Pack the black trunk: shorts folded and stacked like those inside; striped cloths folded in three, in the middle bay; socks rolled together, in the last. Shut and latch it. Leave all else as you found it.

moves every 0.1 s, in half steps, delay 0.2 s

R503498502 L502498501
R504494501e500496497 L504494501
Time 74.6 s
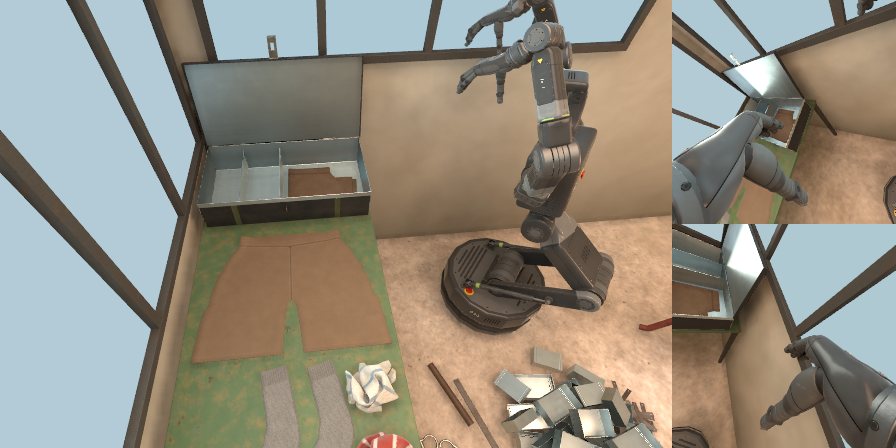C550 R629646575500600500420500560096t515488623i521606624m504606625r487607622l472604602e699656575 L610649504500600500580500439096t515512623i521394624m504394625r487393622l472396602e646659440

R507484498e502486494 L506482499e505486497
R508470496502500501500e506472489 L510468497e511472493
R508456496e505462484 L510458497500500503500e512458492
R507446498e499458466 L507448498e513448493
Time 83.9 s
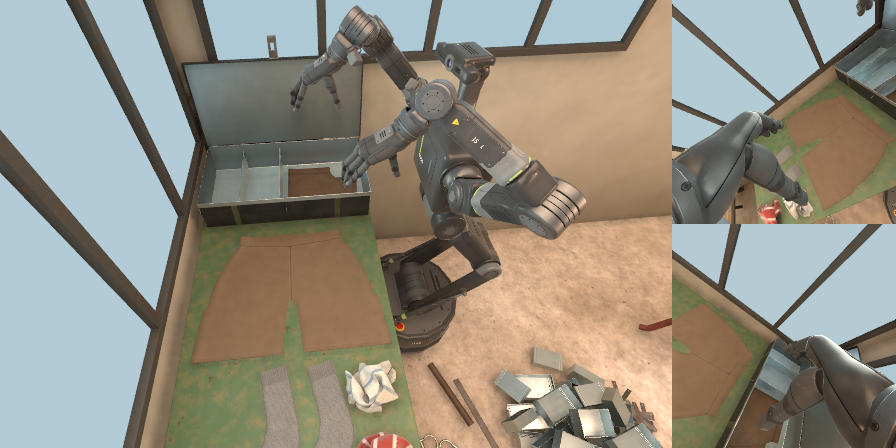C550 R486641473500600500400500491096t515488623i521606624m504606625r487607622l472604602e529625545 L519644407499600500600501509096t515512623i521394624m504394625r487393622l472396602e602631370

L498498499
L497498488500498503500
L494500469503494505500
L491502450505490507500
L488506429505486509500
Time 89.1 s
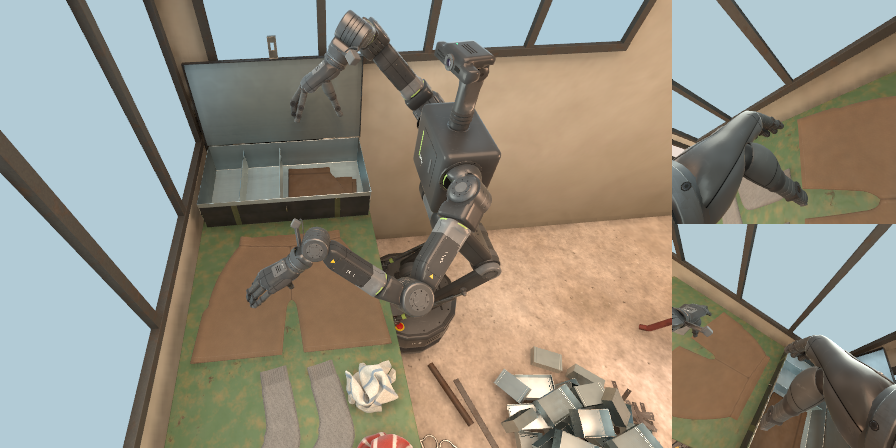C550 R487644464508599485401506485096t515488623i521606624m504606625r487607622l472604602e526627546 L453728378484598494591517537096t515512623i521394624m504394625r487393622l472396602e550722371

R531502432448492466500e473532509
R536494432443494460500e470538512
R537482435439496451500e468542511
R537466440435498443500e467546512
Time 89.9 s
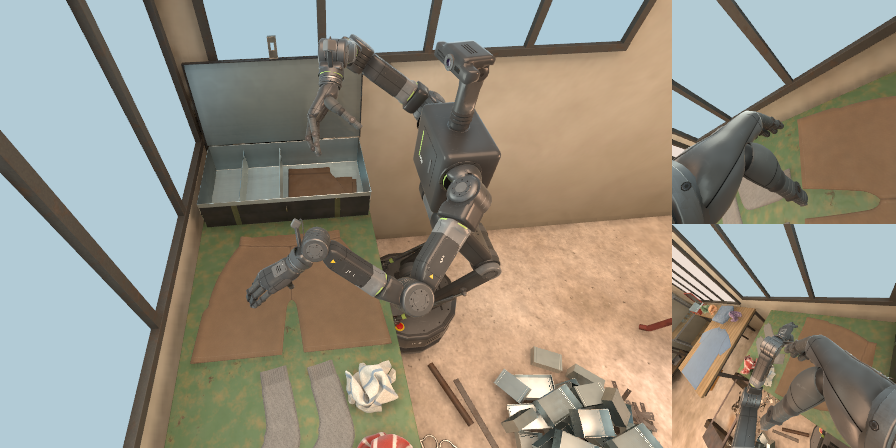C550 R500639435554543428417539461096t515488623i521606624m504606625r487607622l472604602e515642550 L453728377484598494591517537096t515512623i521394624m504394625r487393622l472396602e550722371

R467416509430512408500e472568519
R441424530432512402500e475568518
R417436546431512397500e478570518
R392454562432514392500
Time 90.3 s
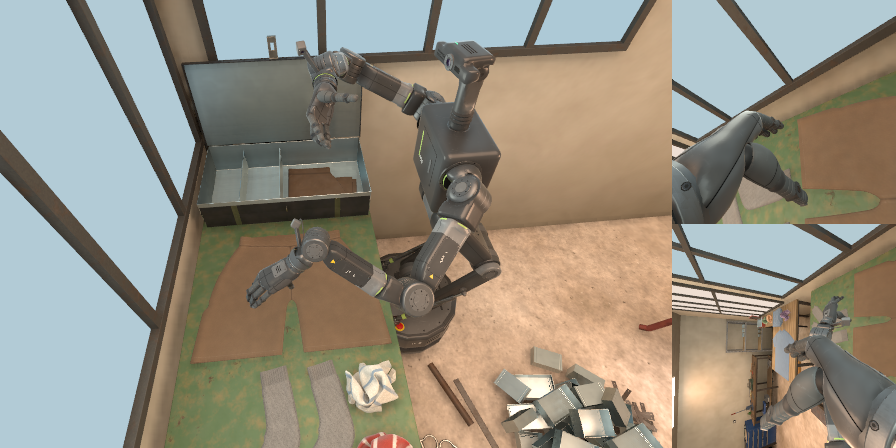C550 R498621432553472420442557442096t515488623i521606624m504606625r487607622l472604602e509654553 L453728377484598494591517537096t515512623i521394624m504394625r487393622l472396602e551722371

R375480574436514391500
R369508577437514386500
R379536565437506381500
R409554535436494378500e488566480
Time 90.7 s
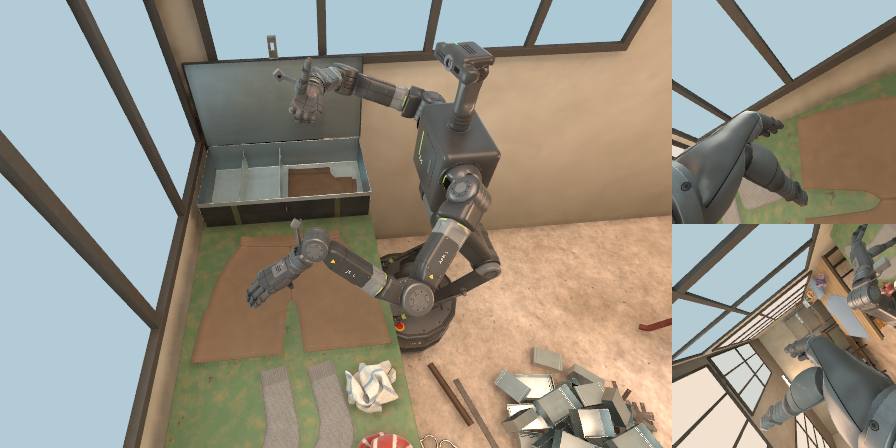C550 R475609444502417445479554418096t515488623i521606624m504606625r487607622l472604602e505668557 L453728378484598494591517537096t515512623i521394624m504394625r487393622l472396602e550722371

R441562504437484383500e489552463
R464568487438480389500e491544457
R478576483439480393500e494546457
R485584483440484396500e495542458
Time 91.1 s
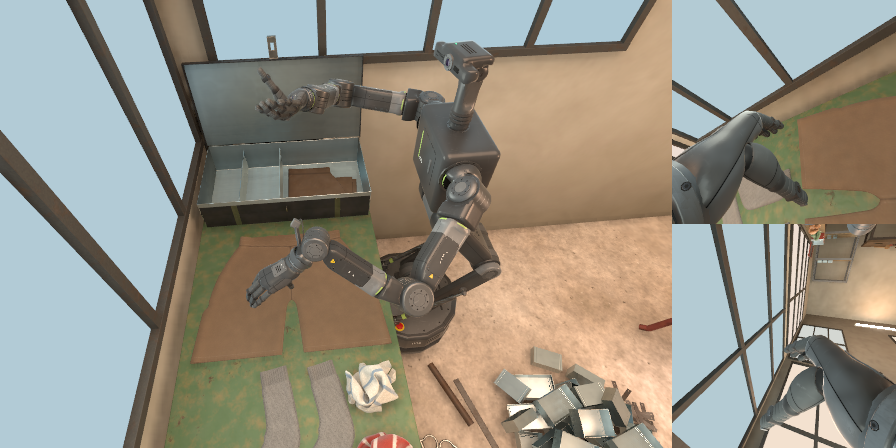C550 R452620453432429479513516402096t515488623i521606624m504606625r487607622l472604602e503680554 L453728378484598494591517537096t515512623i521394624m504394625r487393622l472396602e551722370

R487596487440490399500e498546460 L502496504
R480624497443498396500e501560463
R470650512450510396500e506566474
R470676525456518398500e509572482
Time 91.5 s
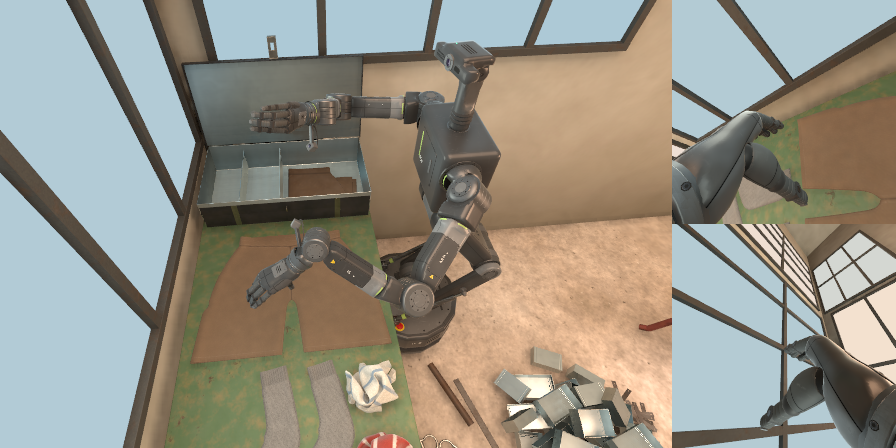C550 R447640449401488488516461409096t515488623i521606624m504606625r487607622l472604602e502689546 L453728377484598494591517537096t515512623i521394624m504394625r487393622l472396602e551722371

R479680532462524403500e513572487
R496670530469528411500e516566487
R512654527474528420500e516558487
R523638526478528429500e516552490
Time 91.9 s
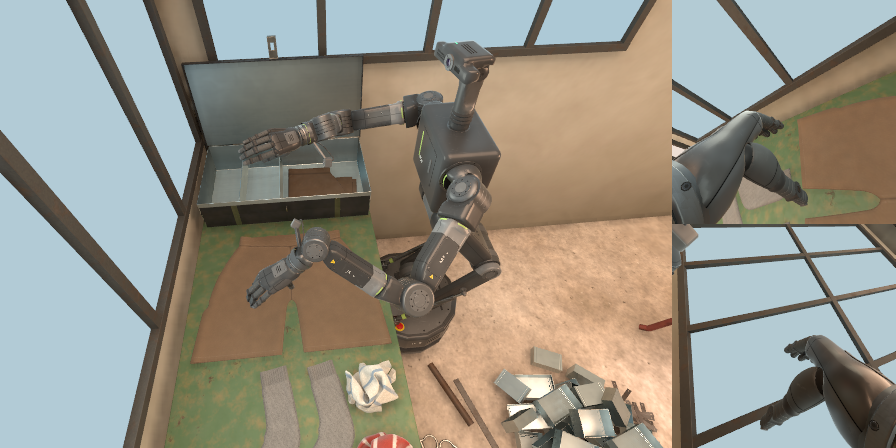C550 R441677453416554491468438428096t515488623i521606624m504606625r487607622l472604602e504704542 L453728377484598494591517537096t515512623i521394624m504394625r487393622l472396602e551722371

R530622524483528435500e516548490
R533604523488526444500e516540490
R534590522492522453500e516536492
R529574521494518462500
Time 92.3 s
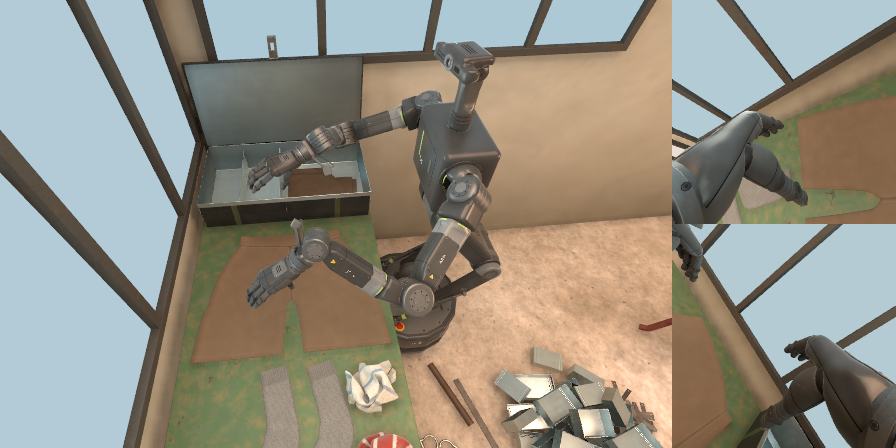C550 R446708458453588492427456448096t515488623i521606624m504606625r487607622l472604602e507715540 L453728377484598494591517537096t515512623i521394624m504394625r487393622l472396602e551722370

R526560518498514470500
R520544516501510480500
R514526511500506487500
R507510508499504494500
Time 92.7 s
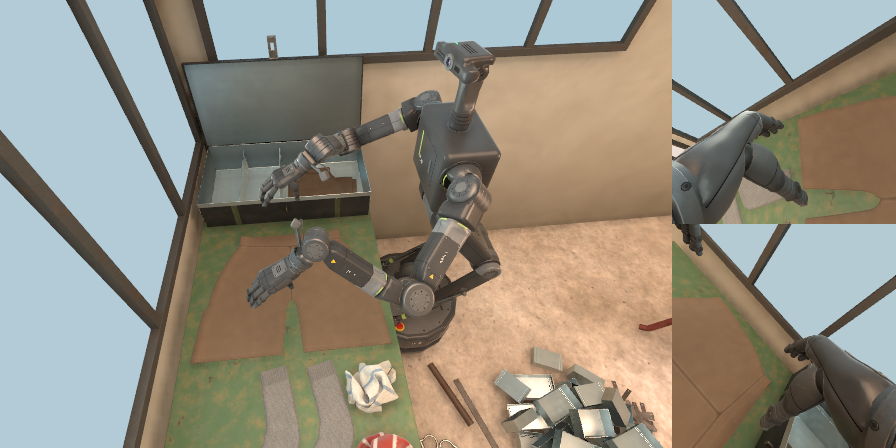C550 R453725462478597493411477460096t515488623i521606624m504606625r487607622l472604602e510722540 L453728377484598494591517537096t515512623i521394624m504394625r487393622l472396602e551722370

R503500505501502498500
hold
hold
R502498501
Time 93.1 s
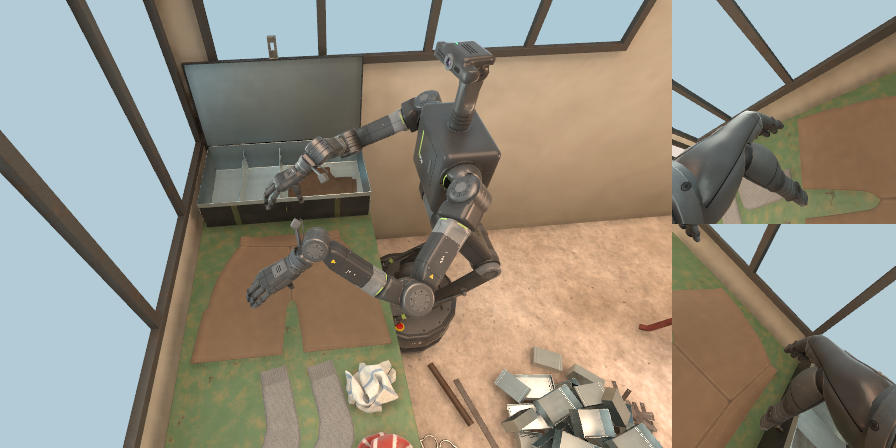C550 R455729463484598493409483464096t515488623i521606624m504606625r487607622l472604602e511724540 L453728377484598494591517537096t515512623i521394624m504394625r487393622l472396602e551722371

hold
hold
R503496502
hold
hold
R502496504
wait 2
B501501499
B508506494
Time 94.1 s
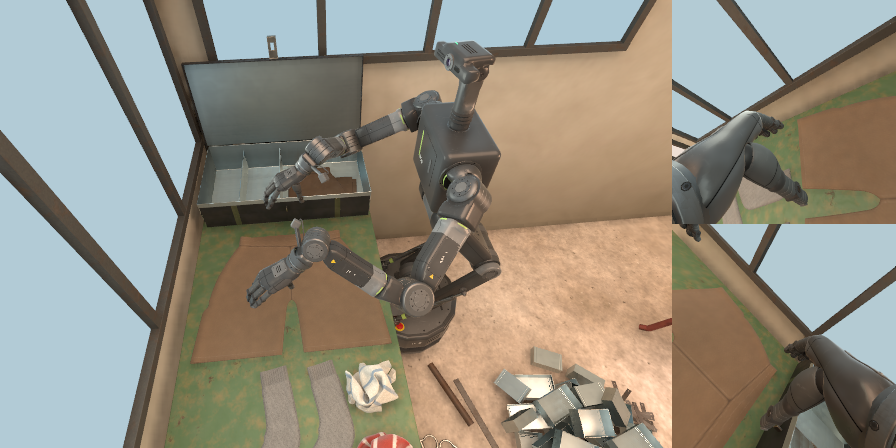C550 R455728463484598494409483463096t515488623i521606624m504606625r487607622l472604602e511724540 L453728377484598494591517537096t515512623i521394624m504394625r487393622l472396602e551722371

B521514486
B534522477
R489506494 B544528470
B548531467
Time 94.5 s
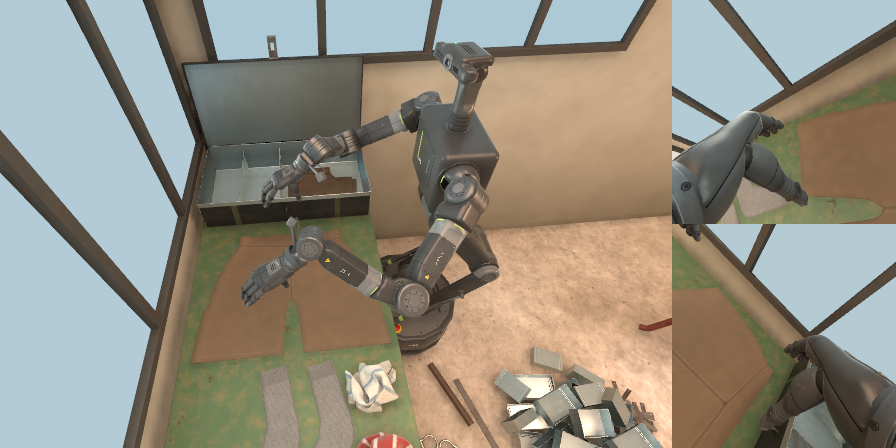C550 R451727464483598494408482466096t515488623i521606624m504606625r487607622l472604602e509724538 L447727378483598494592518535096t515512623i521394624m504394625r487393622l472396602e545722368

B548531468
B541527472
B530520479
B517511488
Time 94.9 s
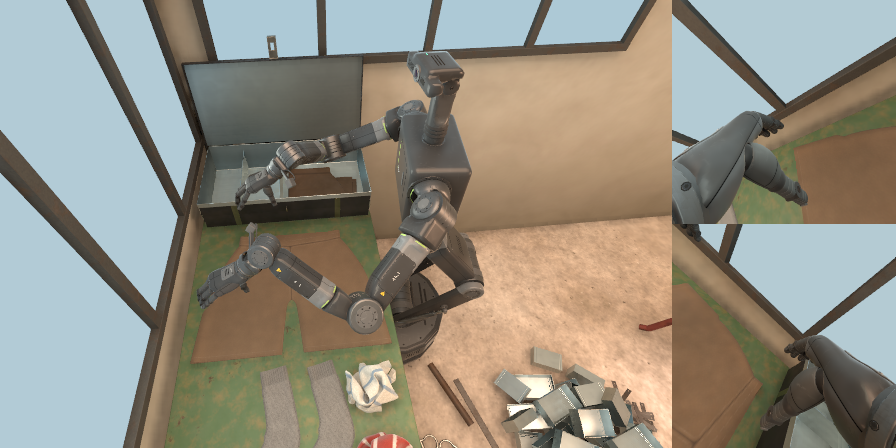C550 R429729461483599496405483474096t515488623i521606624m504606625r487607622l472604602e496724532 L417729376484599496595517526096t515512623i521394624m504394625r487393622l472396602e517722360

hold
hold
hold
hold
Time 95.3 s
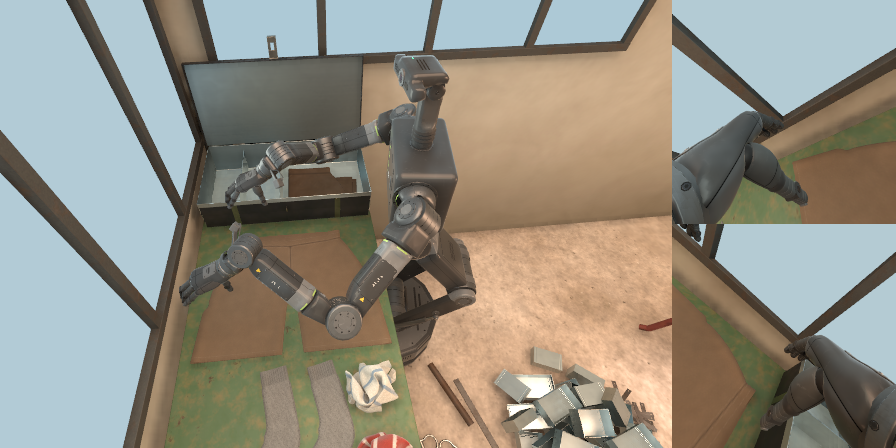C550 R424728463483598496404483477096t515488623i521606624m504606625r487607622l472604602e490724530 L409728378483598496596517523096t515512623i521394624m504394625r487393622l472396602e504722356

hold
hold
hold
hold
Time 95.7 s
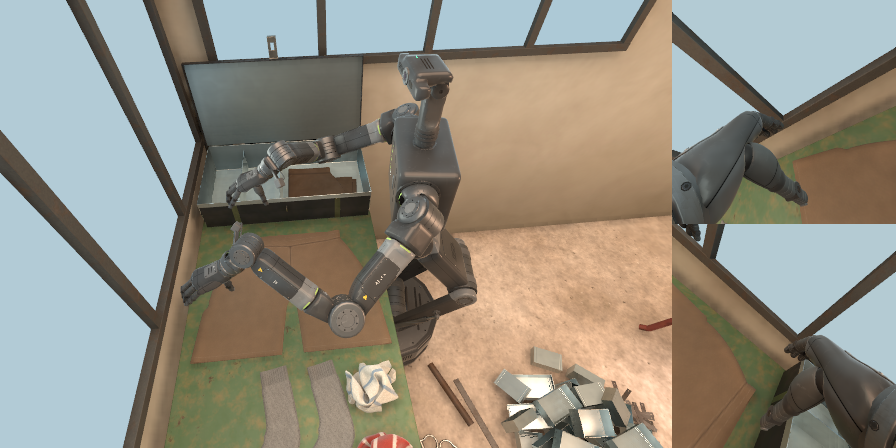C550 R424728462483599496404483477096t515488623i521606624m504606625r487607622l472604602e490724530 L409729378483599496596517523096t515512623i521394624m504394625r487393622l472396602e505722357

hold
hold
R497506500t500503501i500497501m500497500r500497500l500498501 L496506492t500497501i500503501m500503500r500503500l500502501
R493514499500500497500t500508501i500492501m500491500r500491500l500494503 L491514480500500497500t500492501i500508501m500509500r500509500l500506503
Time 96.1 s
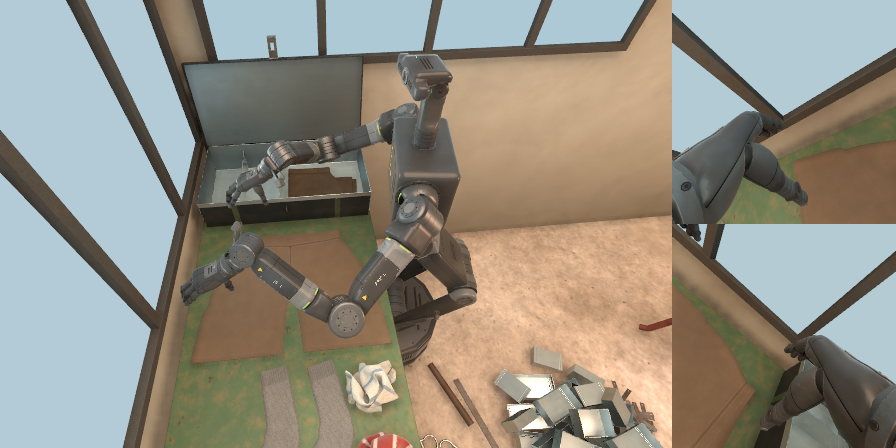C550 R424728462483598496404483477096t515488623i521606624m504606625r487607622l472604602e490724530 L409728378483598496596517523096t515512623i521394624m504394625r487393622l472396602e504722357

R487526500501500496500t500512501i500489501m500488500r500488500l500492504 L486524466501500496500t500488501i500511501m500512500r500512500l500508504
R483532499501500496500t500512500i500488500m500488500r500488500 L481530459501500496500t500488500i500512500m500512500r500512500
R483538499501500496500t500511500i500489500m500488500r500488500l501495502 L479538455501500496500t500489500i500511500m500512500r500512500l501505502
R483540499501500496500t500512500i500489500m500488500r500488500l501493503 L480540458501502496500t500488500i500511500m500512500r500512500l501507503
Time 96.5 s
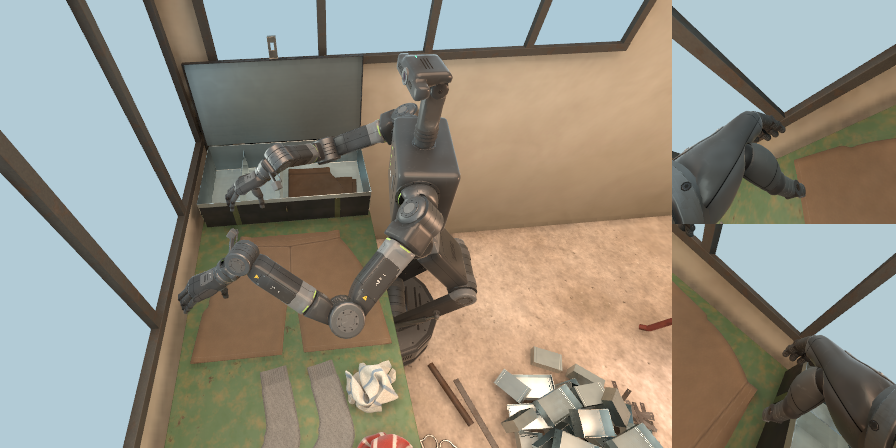C550 R422732462485599497404485477082t515498624i521595626m504596625r488596622l472597606e490724529 L407732373485599497596515523082t515502625i521405626m504404625r488404622l472403606e505722356

R483542499501502496500t500507500i500498500m500498500r500494500l500491503 L481540462501502496500t500493500i500502500m500502500r500506500l500509503
R484544500502502494500t501519499i500492500m500496500r500496500l500491502 L482542465501500496500t501481499i500508500m500504500r500504500l500509502
R487544500502500494500t500502500i500497500m500497500 L482544468501500496500t500498500i500503500m500503500
R487546500501500496500t500509499i500493499m500495499 L482544471501500496500t500491499i500507499m500505499
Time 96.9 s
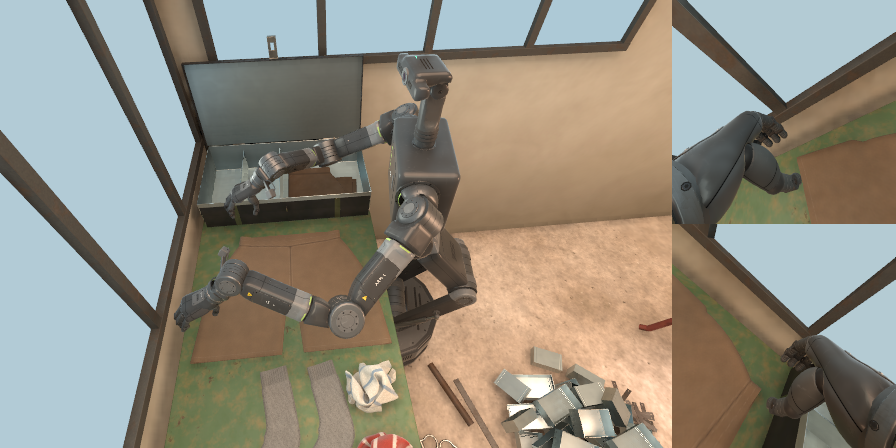C550 R418741461489599498403488478059t515511624i521585626m504586625r488584622l472588609e491726527 L402741364489599498597511523059t515489624i521415626m504415625r488416622l472412609e505722357

R488546498499500494500t499494500i500501500m500498500 L484546475499500494500t499506500i500499500m500502500
R490546500499500494500 L485546478499500494500
R492548501501502496500i500502500 L487548482501502496500i500498500
R490552503501502496500 L487548484501502496500t500503500
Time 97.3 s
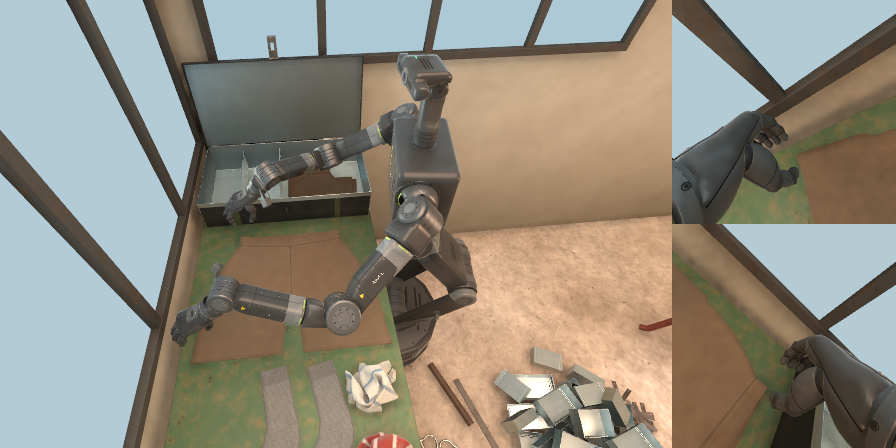C550 R415751461494600498403493477049t515517624i521580625m504581625r488582622l473584610e492728525 L399751358493600498597507523049t515483624i521420625m504419625r488418622l473416610e503722359

R492552501 L487550487
R492554501501500496500 L487552487500500497500
R494556501501502496500 L487556490501502496500
R494554501501502496500 L489554491501502496500
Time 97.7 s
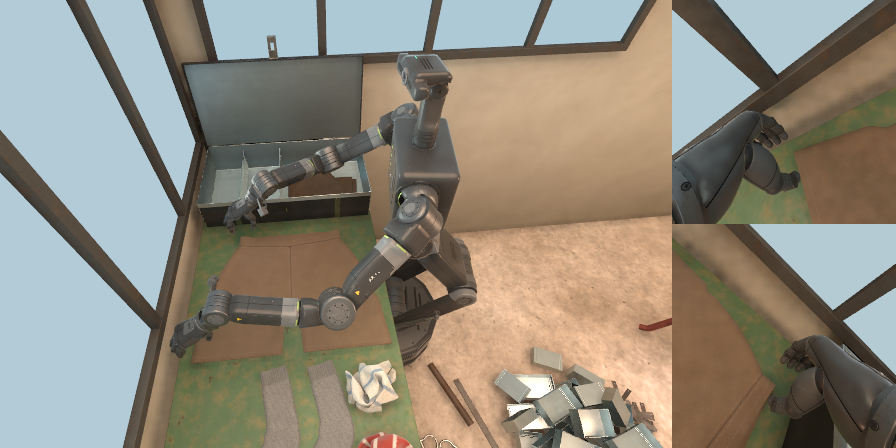C550 R413762461497600499402496478053t515513624i521581625m504581625r488582622l473584610e493730523 L396762354496600499598504522054t515488624i521419625m504419625r488418622l473416610e499722363

R497548500 L492546497
R497534500501500498500 L496532499498500499500
R500516503 L500514500
L502502501500500500500
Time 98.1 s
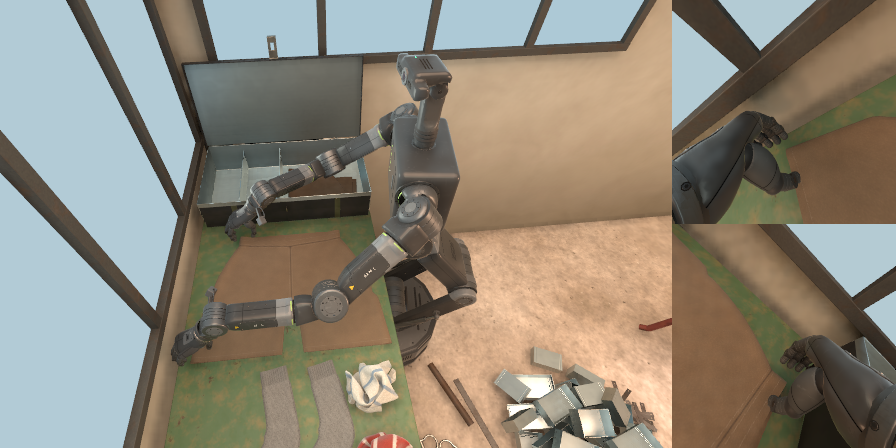C550 R411773461500600500402500479053t515513624i521581625m504581625r488582622l473584610e494732519 L393773352500600500598500521054t515488624i521419625m504419625r488418622l473416610e495722368

L503498502
hold
hold
R503502502 L503500502
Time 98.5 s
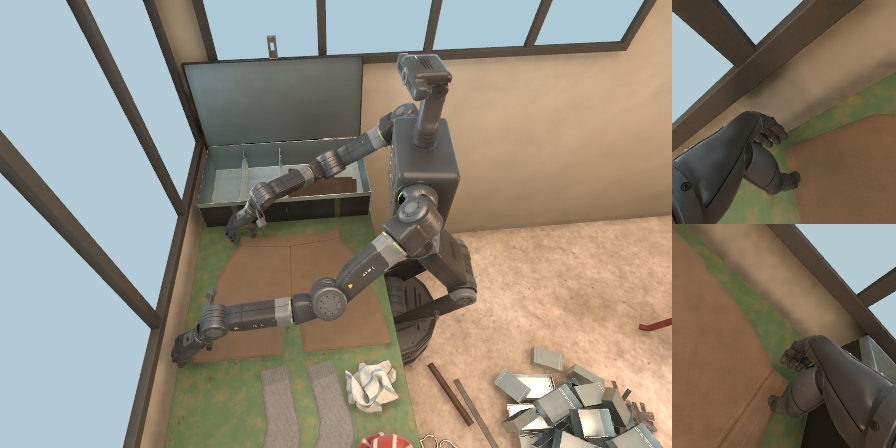C550 R411774461500600500402500479053t515513624i521581625m504581625r488582622l473584610e494732519 L393775352500600500598500520054t515488624i521419625m504419625r488418622l473416610e494722369

R502506504 L503506502
R501512506 L504512501
R501516506e499500502 L504514501
R502518504e502500501 L504516501
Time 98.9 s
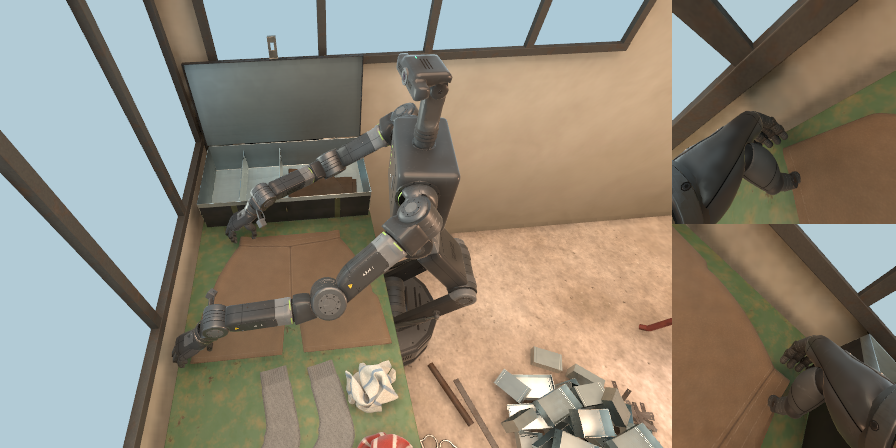C550 R411776461500600500402500479053t515513624i521581625m504581625r488582622l473584610e494732519 L393776352500600500598500521054t515488624i521419625m504419625r488418622l473416610e494722370

R502518504 L503518502
R502518504 L503516502
R503518502 L503516502
R503514502 L503512502
